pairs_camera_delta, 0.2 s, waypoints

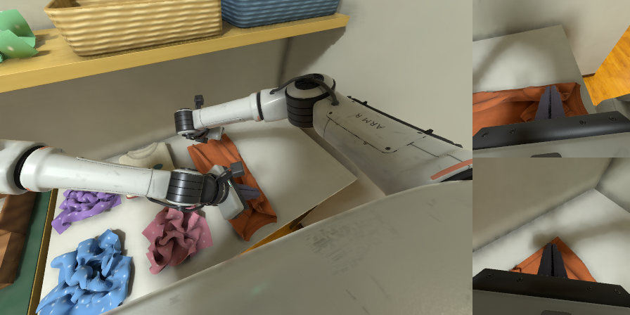R -86 -98 681, 19 -1 98, 96 23 -18, 2. L 59 113 496, 60 22 77, 44 71 -55, 3. Base. Head -20 52. Camera 1315, 0 -61 -79

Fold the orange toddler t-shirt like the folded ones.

R: position x=-4 y=+11 z=+7 rotation rx=+0.0 ry=-0.3 rz=-0.3 grip=-1 | L: position x=-10 y=+13 z=+9 rotation rx=-0.1 ry=-0.1 rz=+0.0 grip=-1 | base forward=-1 left=+0 turn_left=+0.0
